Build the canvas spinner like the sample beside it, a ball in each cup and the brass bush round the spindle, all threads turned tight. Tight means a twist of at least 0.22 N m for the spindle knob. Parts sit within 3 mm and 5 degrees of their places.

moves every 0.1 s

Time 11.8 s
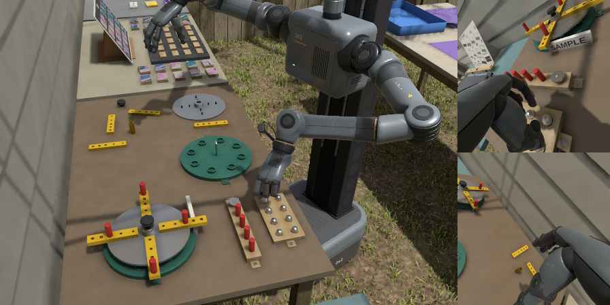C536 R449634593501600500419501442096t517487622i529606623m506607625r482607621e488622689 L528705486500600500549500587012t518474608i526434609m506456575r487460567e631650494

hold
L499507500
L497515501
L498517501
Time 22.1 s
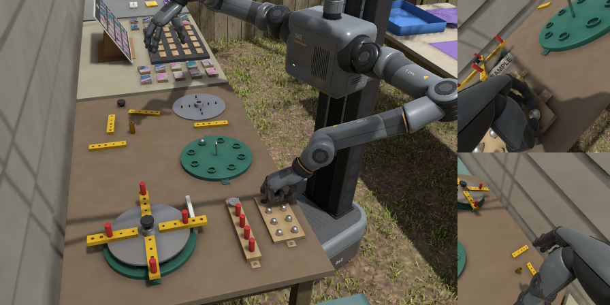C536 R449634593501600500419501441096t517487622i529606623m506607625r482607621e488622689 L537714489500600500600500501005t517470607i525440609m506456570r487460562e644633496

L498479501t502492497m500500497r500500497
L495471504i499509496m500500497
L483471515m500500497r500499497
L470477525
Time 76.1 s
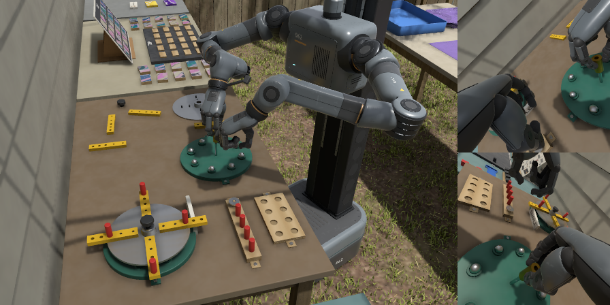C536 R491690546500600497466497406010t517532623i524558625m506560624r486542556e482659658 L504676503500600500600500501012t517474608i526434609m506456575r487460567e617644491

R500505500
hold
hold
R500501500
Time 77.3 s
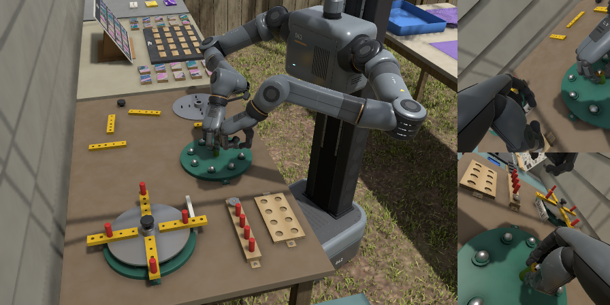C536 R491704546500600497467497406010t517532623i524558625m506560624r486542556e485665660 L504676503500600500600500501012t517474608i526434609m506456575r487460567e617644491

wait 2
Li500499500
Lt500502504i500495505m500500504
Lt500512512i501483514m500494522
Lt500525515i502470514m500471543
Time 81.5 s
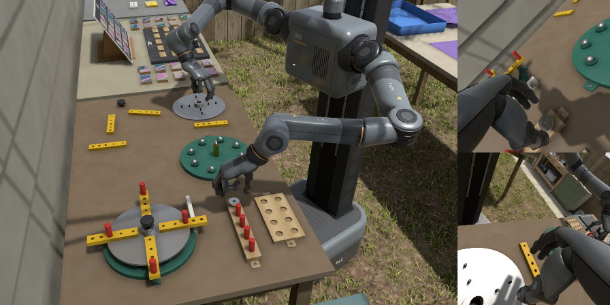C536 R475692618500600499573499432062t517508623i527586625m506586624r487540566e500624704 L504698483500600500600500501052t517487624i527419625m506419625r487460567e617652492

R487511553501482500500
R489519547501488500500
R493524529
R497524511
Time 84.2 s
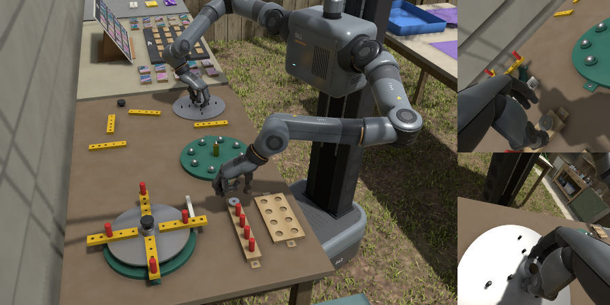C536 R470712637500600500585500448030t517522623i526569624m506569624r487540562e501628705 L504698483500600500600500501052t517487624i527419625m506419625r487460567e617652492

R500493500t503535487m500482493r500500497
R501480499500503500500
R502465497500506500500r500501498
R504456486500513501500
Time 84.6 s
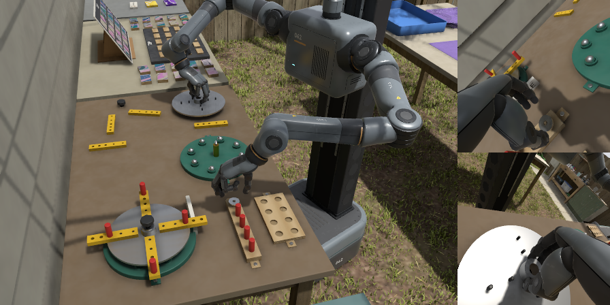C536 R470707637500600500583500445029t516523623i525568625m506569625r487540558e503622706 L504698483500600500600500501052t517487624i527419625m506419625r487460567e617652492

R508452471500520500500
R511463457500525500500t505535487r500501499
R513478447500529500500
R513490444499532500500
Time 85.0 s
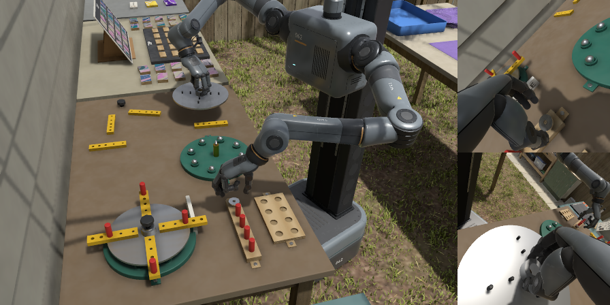C536 R474690619500600501557501418029t516523623i525568625m506569625r487542557e505614706 L504698483500600500600500501052t517487624i527419625m506419625r487460567e617652492

R513495444499533500500
R513497445499532500500
R513498447499530501500
R513498447498530501500
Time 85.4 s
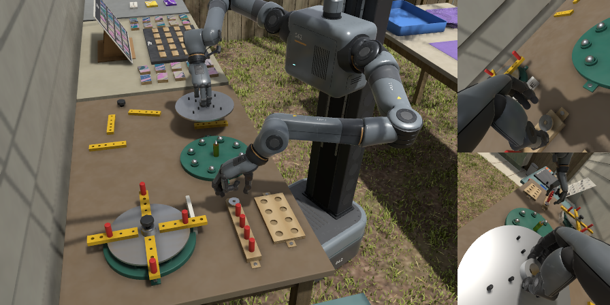C536 R480689596501600502513502401029t516523623i525568625m506569625r487542557e498626703 L504698483500600500600500501052t517487624i527419625m506419625r487460567e617652492

R513497445498530501500
R514497443498529501500t506534487i499482494m500481492r500501500
R514496440498528501500
R515497439498526501500
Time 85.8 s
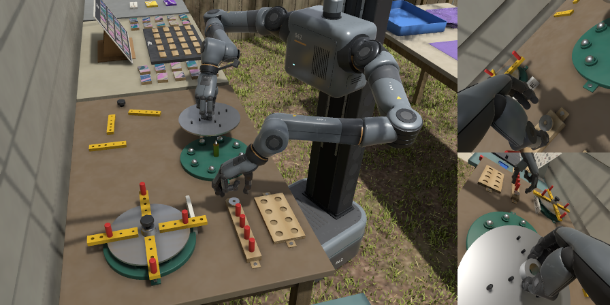C536 R484689575501600501474501403029t516523623i525568625m506569625r486542557e486648684 L504698483500600500600500501052t517487624i527419625m506419625r487460567e617652492

R515498440499520502500
R514499446499514502500
R511502460
R507503476
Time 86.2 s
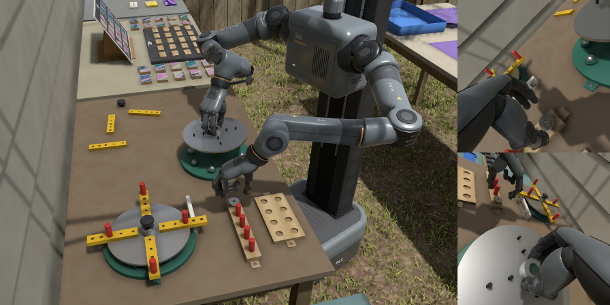C536 R490690549500600500449501414029t517523623i525568625m506569625r486543557e482659657 L504698482500600500600500501052t517487624i527419625m506419625r487460567e618652492

R503501490
hold
hold
hold
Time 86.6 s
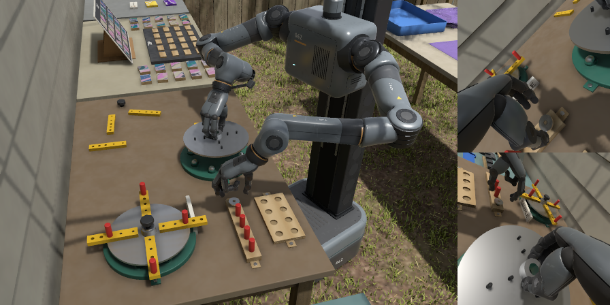C536 R491691546500600500449500414029t517523623i525568625m506569625r486543557e482660654 L504698483500600500600500501052t517487624i527419625m506419625r487460567e617652492

R501497500
hold
hold
R501496500
Re498496500
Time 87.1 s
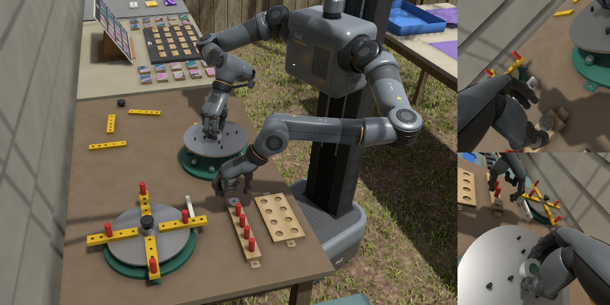C536 R491691546500600500449500414029t517523623i525568625m506569625r486543557e482660654 L504698483500600500600500501052t517487624i527419625m506419625r487460567e617652492

hold
hold
R500503500500502500500
R499507500500504500500
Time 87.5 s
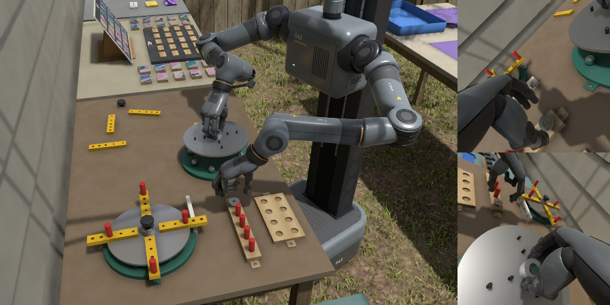C536 R491691546500600500448500414029t517523623i525568625m506569625r486543557e482659654 L504698483500600500600500501052t517487624i527419625m506419625r487460567e617652492

R499510500
R499510500
R500506501
hold
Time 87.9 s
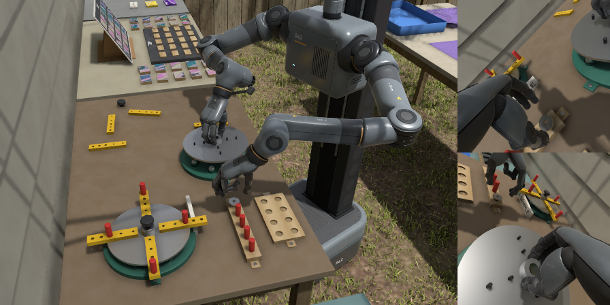C536 R490696546500600500446500416029t517523623i525568625m506569625r486543557e483662654 L504698483500600500600500501052t517487624i527419625m506419625r487460567e617652492

hold
hold
R501498500
R501499500
R501500501
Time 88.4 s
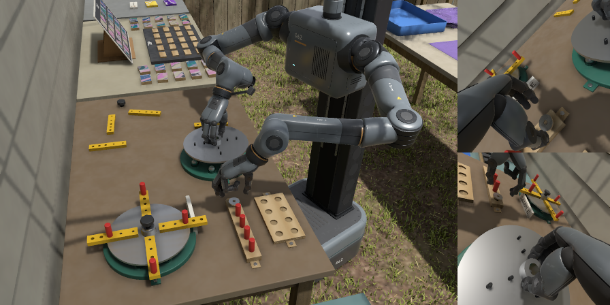C536 R491697546500600500446500416029t517523623i525568625m506569625r486543557e483662654 L504698483500600500600500501052t517487624i527419625m506419625r487460567e617652492

R501502501
R501503500
R500503500
R500504500
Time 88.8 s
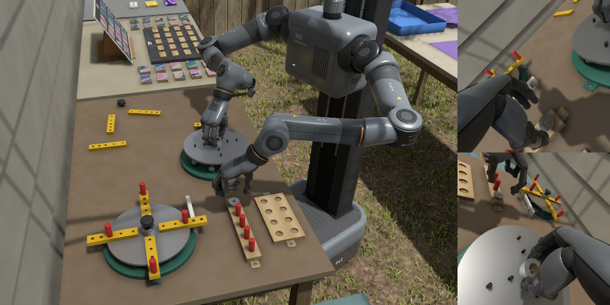C536 R491698546500600500446500416029t517523623i525568625m506569625r486543557e483663655 L504698483500600500600500501052t517487624i527419625m506419625r487460567e617652492

R500505501
R501507501
R500508500
R500510500
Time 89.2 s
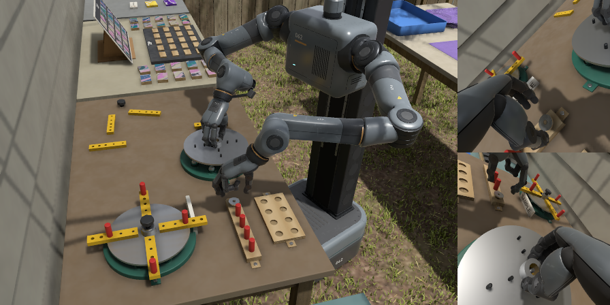C536 R491699546499600499446499416029t517522623i525568624m506568624r486543557e484663655 L504698483500600500600500501052t517487624i527419625m506419625r487460567e617652492

R500511501
R501512501
R501513501
R500514501
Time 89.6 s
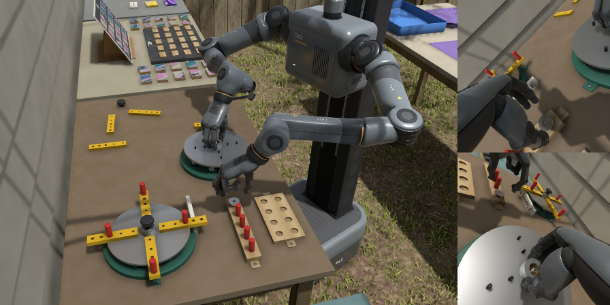C536 R491701546499600499446499416029t517522623i525568624m506568624r486543557e484664655 L504698483500600500600500501052t517487624i527419625m506419625r487460567e617652492

R500514501
R500514502
R500514502
R500514501
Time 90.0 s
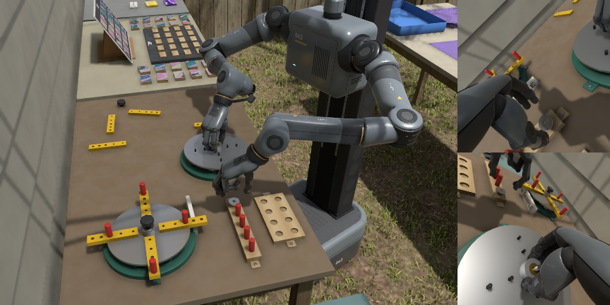C536 R491704546499600499447499415029t517522623i525568624m506568624r486543557e485665655 L504698483500600500600500501052t517487624i527419625m506419625r487460567e617652492

R501514501
R501514501
R500516502
R500516502
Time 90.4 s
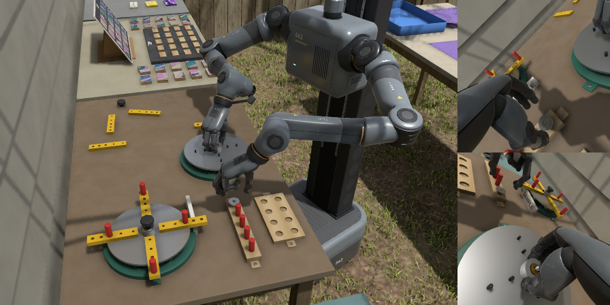C536 R491704545499600498446498416029t517523623i525567624m506568624r486543557e485666655 L504698483500600500600500501052t517487624i527419625m506419625r487460567e617652492

hold
hold
R500508502t502520495i499491498m500490497 L498509498t500495500i500505500m500505500
R501500502t500502500i500499500m500499500e498495501 L499517498
R500498501t500499500i500501500m500501500 L499520499t500495500i500505500m500505500
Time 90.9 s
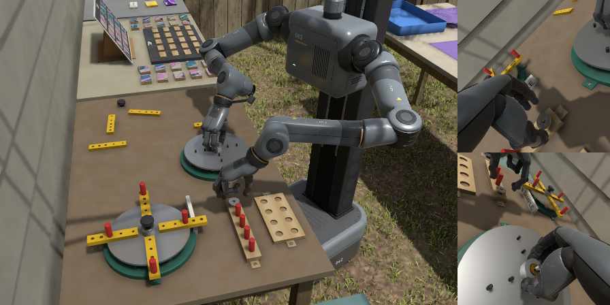C536 R491704546500600500446499416031t517521623i525568624m506569624r486543557e484665655 L504702483500600500600500501045t517484624i526423625m506422625r487460567e617653493

Rt500499500i500501500m500501500 L499516501t500496500i500505500m500505500
Rt500499500i500502500m500502500 L500511501t500496500i500505500m500505500
Rt500498500i500502500m500502500 L501508500t500496500i500505500m500505500
Rt500493500i501508500m500508500r500499503 L501505500t500496500i500505500m500505500
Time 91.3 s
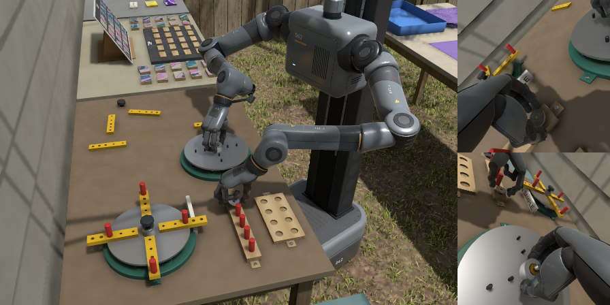C536 R491704546500600500446500416036t517519623i526571625m506572624r486543557e484664655 L504707483500600500600500501035t517480624i526428625m506428625r487460567e617656493

Rt500491500i501512500m500512500r500498506 Lt500495500i500505500m500505500
R500497501t500493500i501509500m500509500r500497507 Lt500495500i499505500m500505500
R500493501t500497500m500504500r500499505 Lt500495500i499505500m500505500
R500489500r500500504 Lt500500499i500501500m500505500
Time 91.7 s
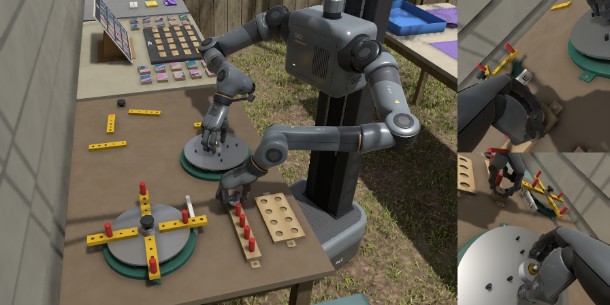C536 R491703546500600500446500416054t517511623i527581625m506582624r487540563e484664655 L504708483500600500600500501026t517476624i525433625m506434625r487460567e617656493

R499486501 Lt500498499i500502499m500501499
R491483509500501500500r500500502 Lt500492498i500504498m500502498r500500499
R481481518500502500500 Lt501487498i499507499m500504498r500500497
R469486529500503500500 L500498501t501485497i499508498m500506498
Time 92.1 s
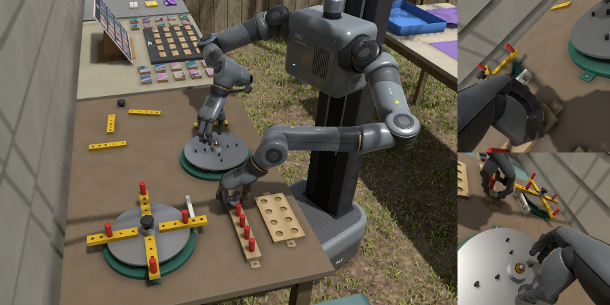C536 R487695550500600500445500416054t517511623i527581625m506582624r487540566e483660659 L504708483500600500600500501024t517474623i525434625m506435624r487460566e617656493

R460492537500504500500 L500495501r500500497
R456497540500506500500 L499492500r500500497
R456499540500507500500e506481539 L499489500r500500497
R456500539500508500500t500501500e507479536 L500479501t502487497r500500497e500487496
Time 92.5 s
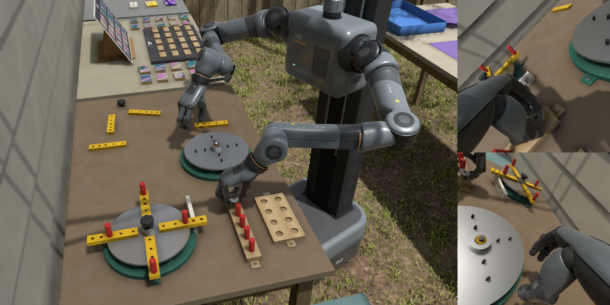C536 R468693567500600499438499421054t517511623i527581625m506582624r487540567e485653677 L504705483500600500600500501023t516474624i525434625m506435624r487460562e617655493

R456499539500508500500 L499469506e501485496
R456500540501508500500 L495467521r500499497
R456500540501509500500 L490472537
R456500540500510500500 L487482547
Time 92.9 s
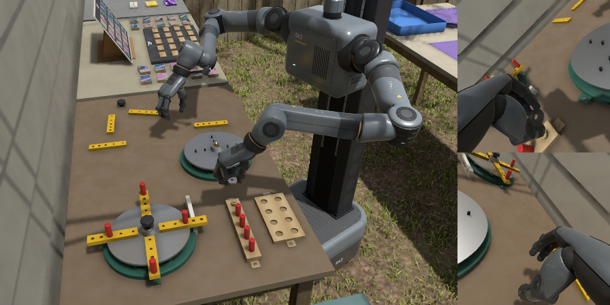C536 R449693585500600500429500430054t517511623i527581625m506582624r487540567e489645690 L502692492500600500600500501023t516474624i525434625m506436624r487459558e616650492

R456500540500509500500 L487491551r500499498
R457500539500509500500 L487496552
R457500539500509500500 L486499552
R456500540500509500500 L486500552
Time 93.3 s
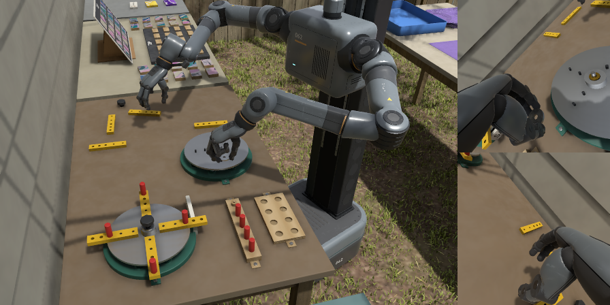C536 R430693603500600500420500440054t517512623i527581625m506582624r487540567e493639697 L496689515500600500600500501023t516474624i525434625m506436624r487458556e608654493

R456500540500509500500 L486500552
R456500539500508500500 L486500552
R456500539500507501500e499495499 L488501550e471507509
R456501539500506501500 L490500541
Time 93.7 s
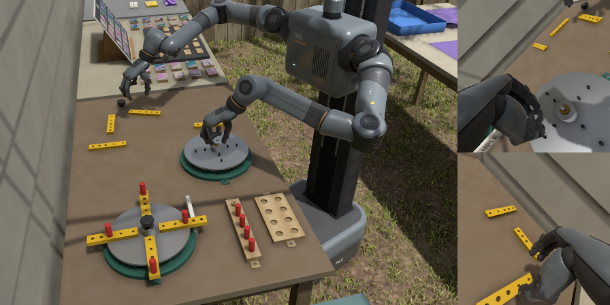C536 R410693620500600500413500451054t517512623i527581625m506582624r487540567e493636698 L490689538500600500600500501023t516474624i525434625m506436624r487458556e595658497

R457503539500506500500 L492500529
R459508537500504500500 L496500515
R463514533501503501500 L499500504
R476519521
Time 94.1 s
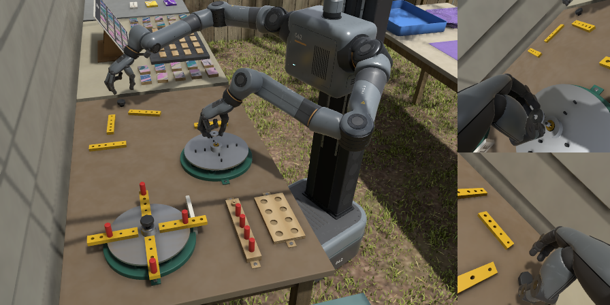C536 R394696636501600499410500456054t517512623i527581625m506582624r487540567e491640694 L488689546500600500600500501023t516474624i525434625m506436624r487458556e589659499

R490521509
R498514502
hold
R501500500500500500500 Lt503486497r500499500
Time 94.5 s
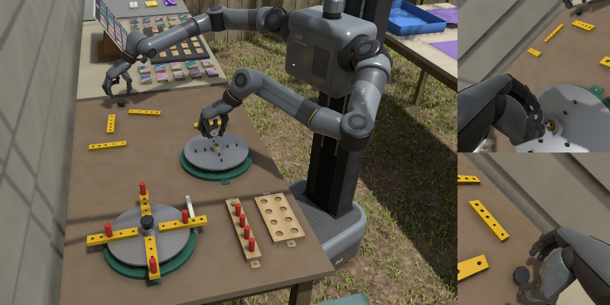C536 R389703640500600500410500457054t517512623i527581625m506582624r487540567e490643692 L488689546500600500600500501023t516474624i525434625m506436624r487458556e590659499

hold
hold
hold
hold
R500500500
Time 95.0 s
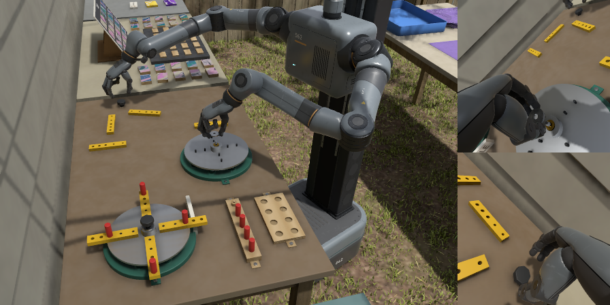C536 R390703640500600500410500457054t517512623i527581625m506582624r487540567e490643692 L488689545500600500600500501023t518474624i525434625m506436624r486457556e590660499

hold
R500501499
hold
R500500500
hold
L501501501
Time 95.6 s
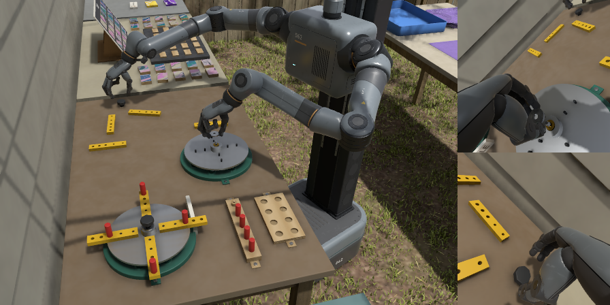C536 R389703639500600500410500457054t517512623i527581625m506582624r487540567e490643692 L488689546500600500600500501023t518474624i525434625m506436624r486457556e590659499

L501503501
L501505501501500500500
L501505500
L502505500t501487497i499509498
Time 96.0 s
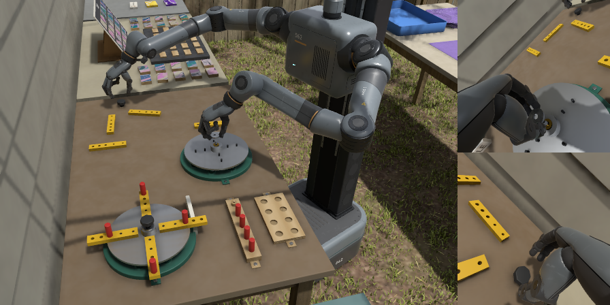C536 R389703639500600500410500457054t517512623i527581625m506582624r487540567e490643692 L489691546500600501600500501023t518474624i525434625m506436624r486457556e590660499

L502505500501500500500
L501506501
L501506500
L501505501
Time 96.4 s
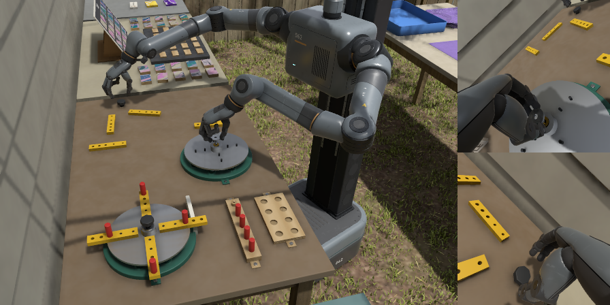C536 R389703639500600500410500457054t517512623i527581625m506582624r487540567e490643692 L489694546500600502600500501023t517474624i525434625m506436624r486457556e591662500

L502505501501500500500
L502505501
L501505499
L500506499
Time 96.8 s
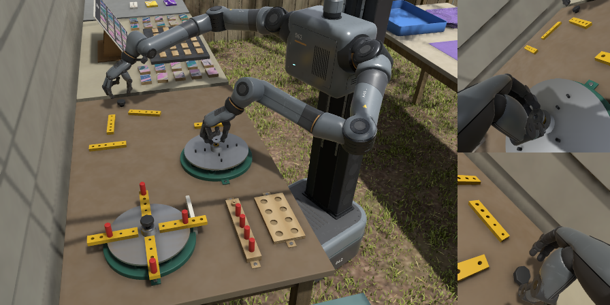C536 R389703639500600500410500457054t517512623i527581625m506582624r487540567e490643692 L490696546500600503600500501023t517474624i525434625m506436624r486457556e592663500

L500506500
L500505501
L500505500
L500504500
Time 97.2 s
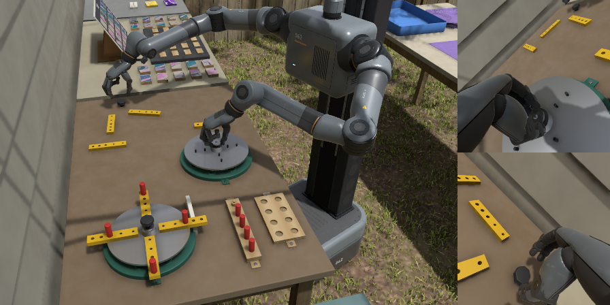C536 R389703639500600500410500457054t517512623i527581625m506582624r487540567e490643692 L490698546500600503600500501023t517474624i525434625m506436624r486457556e593664500

hold
hold
hold
R500508500t500504500i500497500m500497500 L500502500t500490498i500506499m500503500
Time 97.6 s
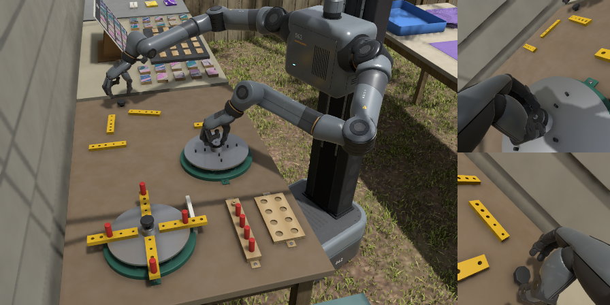C536 R389703639500600500410500457054t517512623i527581625m506582624r487540567e490643692 L490699546500600503600500501023t517474624i525434625m506436624r486457556e593664500

R500516501t500505500i500495500m500495500 Lt500497500i500502500m500501500
R500519501t500505500m500495500 L500502500500500500500t500501500i500499500m500499500
R499517500t500504500i500495500m500495500 Lt500501500i500498500m500498500
R500513499t500504500i500495500m500495500 Lt500501499m500497500
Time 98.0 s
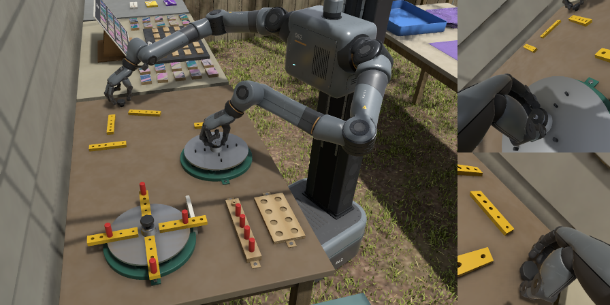C536 R389711640500600500410500457042t517517623i526575625m506576624r487540567e490647691 L490699546500600502600500501026t517477624i525432625m506435623r486457556e593664500

R500508500i500495500m500495500 Lt500502500i500497500m500496501
R500504500t500504500i500495500m500495500 Lt501503500i500496500m500495501
Ri500495500m500495500 Lm500494501
Rt500504500i500495500m500495500 L500498500t500501500m500494501
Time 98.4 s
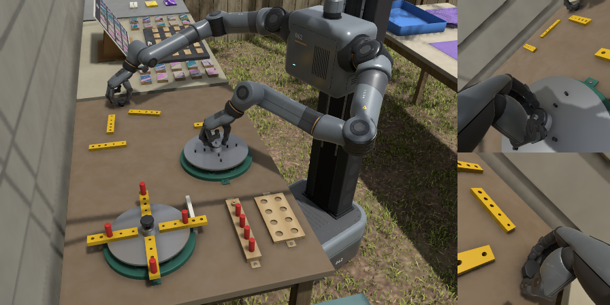C536 R389713640500600500410500457032t517521623i526569625m506569624r487540567e490648690 L490699546500600502600500501033t518479624i526428625m506432623r486457556e593664500

Rt500504500i500495500m500495500 L500494500
Rt500499500i500501500m500495500 L500490500m500497501r500500501
Rt501511498i500495499m500496498r500500499 L501484500t500499500m500500501r500501505
Rt502523494i499490497m500492496r500500497 L501472498m500501500r500503507
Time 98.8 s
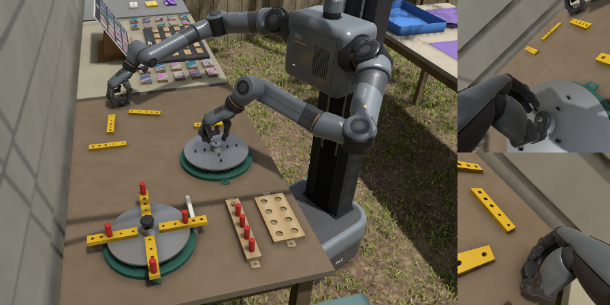C536 R389713640500600500410500457029t517522623i525567625m506567624r487540566e490648690 L490693546500600503600500501034t517479624i526428625m506428625r487458559e592663500

R500498500t503532489i499485495m500488494 L504461494m500501500r500502507
R501484500500497500500t503530490m500487494r500500497 L516460481r500501505
R503467499500492500500t503530490i499484495m500485494r500500497 L530467467r500500503e535478483
R510453492500482500500r500500497 L539479458499500500500
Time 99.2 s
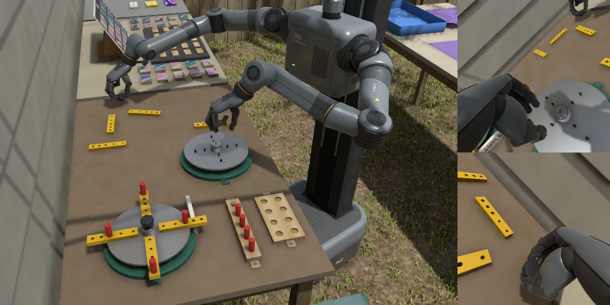C536 R390704639500600500414500449027t517524623i525567624m506567624r487540562e490645692 L499677536499600502600501501033t517478624i526428625m506429625r487460566e599655495

R519450484500471500500r500500497 L542489454r500500501
R528461475500464500500 L542496453
R535475469500462500500r500501497 L541499453
R537487467500461500500e497499495 L541500453499500499500
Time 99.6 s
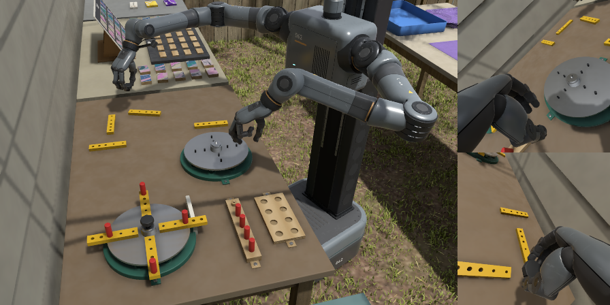C536 R403689628499600500452500412027t517524623i525567624m506567624r487541558e490639693 L517676515499600501600501501033t517478624i526428625m506429625r487460566e625646492

R536494468500461500500e493503489 L541501454
R535498469500461499500r500501499 L541501455
R533500470500461499500 L539500456e543454518
R532500471500461499500 L530499465499500500500e528456517
